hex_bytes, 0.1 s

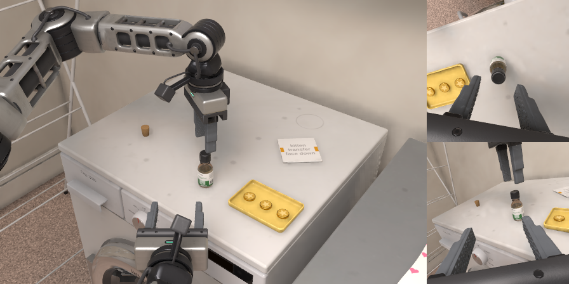R -65 581 600, 0 9 100, 100 0 0, 66. L -17 547 767, 0 100 0, -36 0 93, 47. Camera 667, 0 59 81, 100 0 0

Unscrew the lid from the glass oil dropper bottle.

8008008008008008006717FA8068848027FD7F69B2
